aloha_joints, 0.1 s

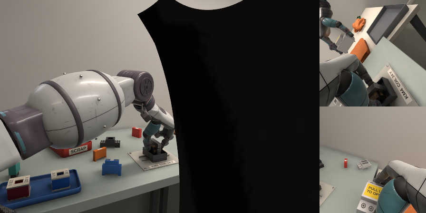R joints 89 67 -46 108 -106 65 -137, 765 -331 135, 1 35 -94, 100 0 1, 77, tips 21 10 154, 29 110 158, 6 104 154. L joints 99 29 -66 102 71 -63 -31, 757 -81 50, 37 0 -93, 0 100 0, 19, tips 22 -30 153, 23 -84 154, 9 -54 88. Torso joints 363. Base. Camera 215 243 301, 84 -51 -18, -51 -86 6
[1.733, 0.505, -1.157, 1.774, 1.238, -1.100, -0.544, 0.16, 0.022, -0.030, 0.153, 0.023, -0.084, 0.154, 0.009, -0.054, 0.088, 1.552, 1.166, -0.803, 1.881, -1.854, 1.127, -2.399, 0.64, 0.021, 0.010, 0.154, 0.029, 0.110, 0.158, 0.006, 0.104, 0.154, 0.363, 0.000, 0.000, 0.000]

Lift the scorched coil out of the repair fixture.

[1.743, 0.506, -1.157, 1.776, 1.245, -1.106, -0.540, 0.03, 0.023, -0.051, 0.148, 0.026, -0.063, 0.149, 0.009, -0.054, 0.084, 1.552, 1.167, -0.802, 1.882, -1.854, 1.128, -2.399, 0.52, 0.025, 0.054, 0.145, 0.029, 0.098, 0.159, 0.006, 0.089, 0.152, 0.363, 0.000, 0.000, 0.000]
